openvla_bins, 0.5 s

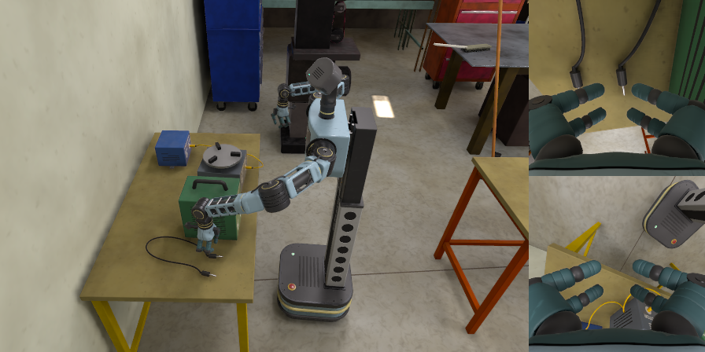R 91 -286 2121, -7 80 60, 47 56 -68, 34, tips 19 -25 109, 19 25 110, -19 25 109, -19 -26 110. L -226 298 1523, 3 78 62, 25 -61 76, 30, tips 19 24 112, 19 -22 111, -19 -22 111, -19 21 111. Base. Camera 1268, 1 -78 -63

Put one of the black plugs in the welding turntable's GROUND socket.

128 128 128 128 128 128 77 128 128 128 128 128 128 128 128 128 128 128 128 129 127 129 127 128 128 90 128 130 129 128 127 129 128 127 129 128 129 129 128 128 128
